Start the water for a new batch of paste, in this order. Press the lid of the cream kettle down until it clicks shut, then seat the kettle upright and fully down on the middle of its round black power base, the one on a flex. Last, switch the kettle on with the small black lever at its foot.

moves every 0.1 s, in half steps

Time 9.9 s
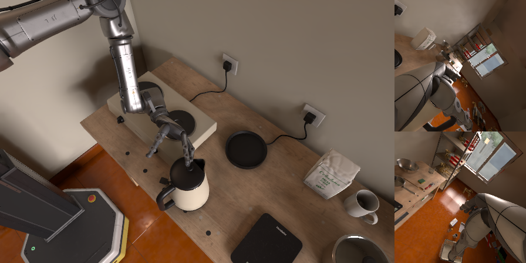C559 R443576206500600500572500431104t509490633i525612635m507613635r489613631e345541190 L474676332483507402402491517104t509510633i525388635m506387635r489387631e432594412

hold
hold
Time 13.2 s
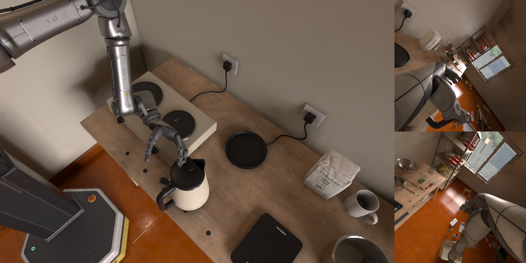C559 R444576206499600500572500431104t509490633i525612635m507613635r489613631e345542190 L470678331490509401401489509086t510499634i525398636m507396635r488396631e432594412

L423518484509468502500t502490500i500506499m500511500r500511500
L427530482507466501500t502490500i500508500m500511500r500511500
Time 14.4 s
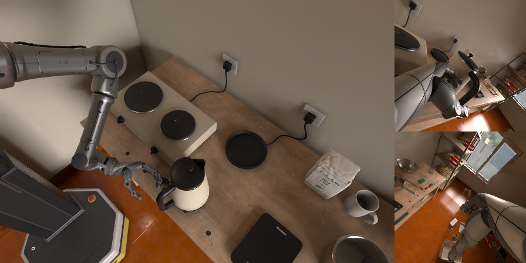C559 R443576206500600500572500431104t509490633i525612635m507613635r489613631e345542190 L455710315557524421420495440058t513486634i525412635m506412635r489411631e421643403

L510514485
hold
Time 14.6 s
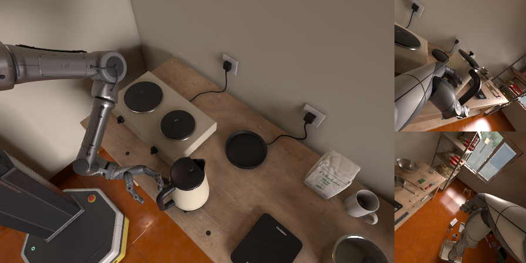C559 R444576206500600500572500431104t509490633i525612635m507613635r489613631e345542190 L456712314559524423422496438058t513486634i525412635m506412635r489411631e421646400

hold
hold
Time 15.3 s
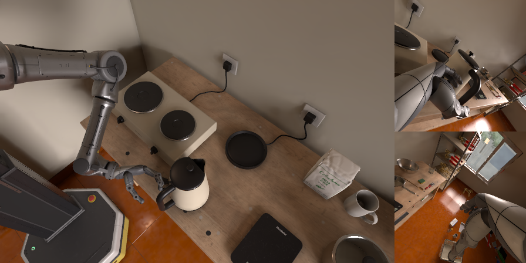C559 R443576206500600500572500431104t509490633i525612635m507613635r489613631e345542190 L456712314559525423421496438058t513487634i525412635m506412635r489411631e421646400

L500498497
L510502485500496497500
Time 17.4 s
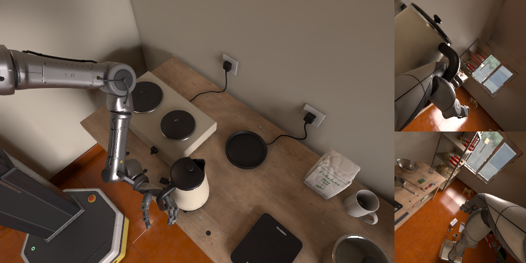C559 R443576206500600500572500431104t509490633i525612635m507613635r489613631e345542190 L464715291512510401402514489058t513485634i525409635m506411635r489411631e430647388

Lt508451496i502460491m500460499r499484500
Lt513429480i503450479m499439485r496459493
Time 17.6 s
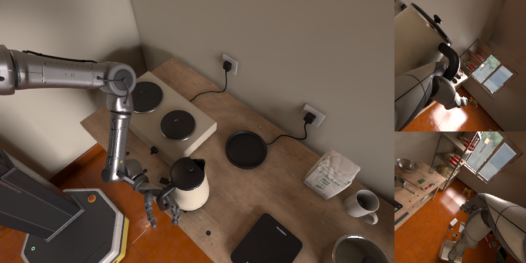C559 R443576206500600500572500431104t509490633i525612635m507613635r489613631e345542190 L464715291512510401402514489056t518454634i526382631m506383637r488399632e430647388

Lt514431467i503456473m498446479r493444478
Lt509458474i502474480m498470482r494454475
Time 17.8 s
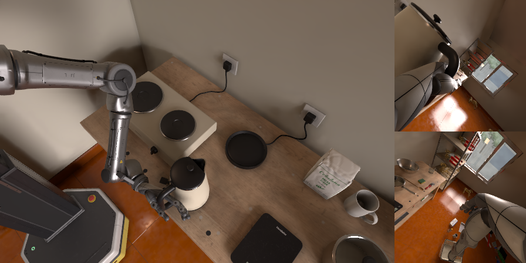C559 R443576206500600500572500431104t509490633i525612635m507613635r489613631e345542190 L464716291512510401402514489047t526412616i528353612m505345621r483359619e430647388

L500496500t505480483i501488489m499487489
Lt501495496i500504503m500496496r499493493
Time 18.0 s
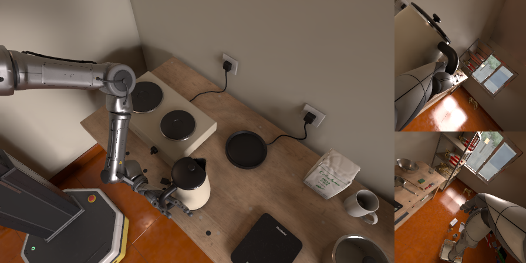C559 R443576206500600500572500431104t509490633i525612635m507613635r489613631e345542190 L464715290513509401402514489048t528407612i529346606m505339615r482346607e430648388

Lt500499498i498546522m500525515r500509508
R496498502 Lt499507499i494594505m500587515r503559524
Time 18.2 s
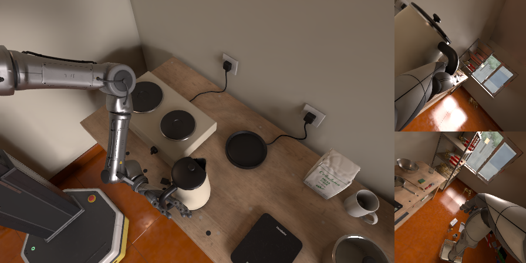C559 R443576206500600500572500431104t509490633i525612635m507613635r489613631e345542190 L464715290513509401402514488026t527409613i527377625m505356627r482352613e430648388

Lt498514498i495596459m501613472r507605498
Lt497518498i497557442m501582441r507596451
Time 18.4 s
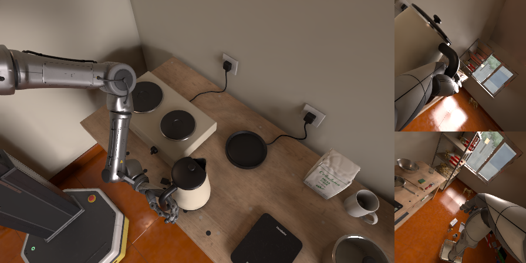C559 R444576206500600500573500431104t509490633i525612635m507613635r489613631e345542190 L465715291513509401402514489000t525422614i524416627m505446611r482435621e430647388

L496498499m501530447r510551437
R494498498 Lt500503499i499534441r503509460
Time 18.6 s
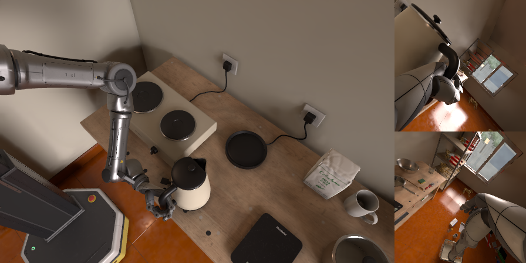C559 R443576206500600500572500431104t509490633i525612635m507613635r489613631e345542190 L465715291512510401402514489000t525428606i524430620m506457577r490460572e431647388

Lt500501502i498523441m500500493r499500489
Lt499502505i498521445m500500496r499500496
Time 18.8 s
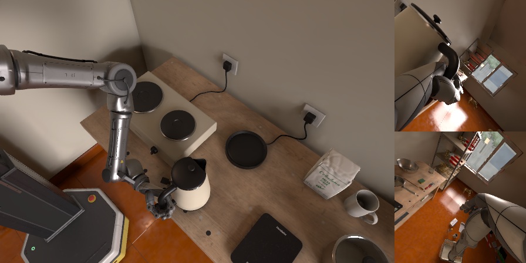C559 R444576206500600500572500431104t509490633i525612635m507613635r489613631e345542190 L465715291512510401402514489000t524430605i525431618m506457574r490460568e431647388

Lt500499502i498522451r499499495
Lt501495503i497521452m500500497r499499495
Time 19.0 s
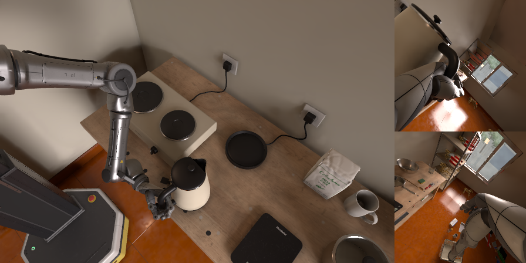C559 R443576206500600500572500431104t509490633i525612635m507613635r489613631e345542190 L465715291512509401402514489000t524432605i525433618m506457572r489460566e431647388

Lt500496504r499499495
L497496500503498497500t500497504i498520453m500500497r499498495
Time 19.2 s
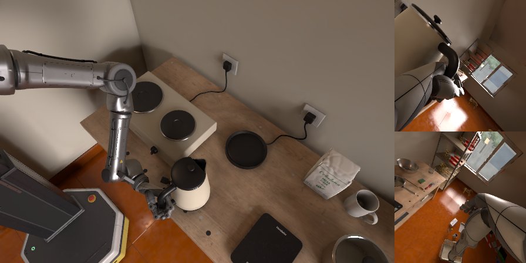C559 R443576206500600500572500431104t509490633i525612635m507613635r489613631e345542190 L464715291512509401402515489000t524431605i525433618m506457571r489460564e430647388

L498492499506500492500t501494502m500500497r499498495
L498488499513500487500t500497503m500500497r500498495
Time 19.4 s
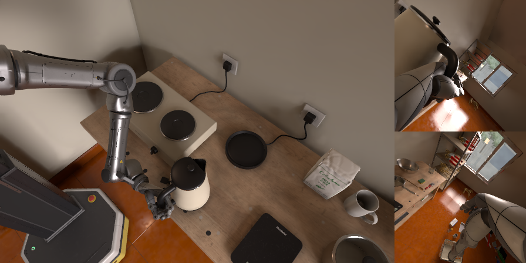C559 R443576206500600500572500431104t509490633i525612635m507613635r489613631e345542190 L464715291513510401402517489000t524431605i525433618m506457571r489460564e430648388

L498482499517500483500t500499504i498519449m500500497
L500472500517500483500t501496502i498516445
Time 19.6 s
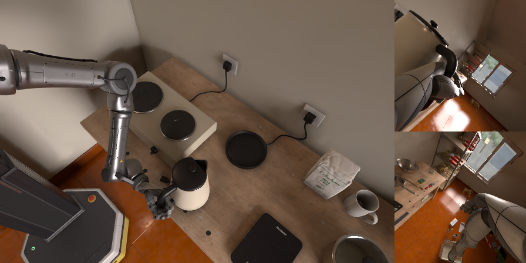C559 R444576206500600500572500431104t509490633i525612635m507613635r489613631e345542190 L465714291514514402403522490000t524432605i525433618m506457570r490462563e431647389

L502456501514498486500t500497504i498516443
L507442503t501495501i498517441m501499497r499496496
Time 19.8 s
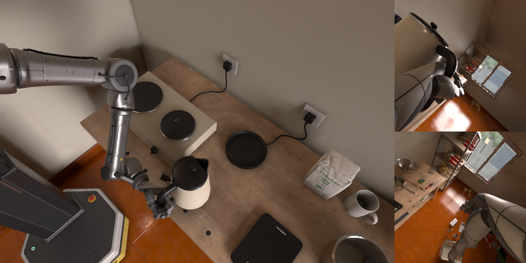C559 R444576206500600500572500431104t509490633i525612635m507613635r489613631e345542190 L465710291515514402404524489000t524432605i525433618m506457570r490463562e431645390

L515438507512496492500t500497503i498517440r499496497e527446514
L533446514512490492500t500498503m500498497r499495497
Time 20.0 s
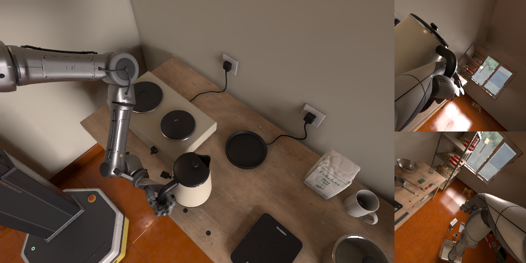C559 R443576206500600500572500431104t509490633i525612635m507613635r489613631e345542190 L468704292517514402404524487000t524432605i525433618m506458570r490463562e433640392

L555462524512486492500t501496501i498516440m500498497
L572478532512482492500t500498504r499494497
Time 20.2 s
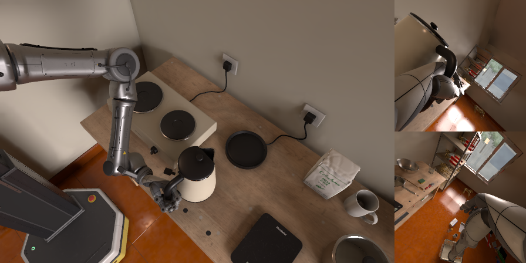C559 R444576206500600500572500431104t509490633i525612635m507613635r489613631e345542190 L475701295522514404405524481000t524432605i525433618m506457570r490463562e435637393

L581486537513480493500t500500504i498516441m500498497r499493498
L582490538513478493500t501496501
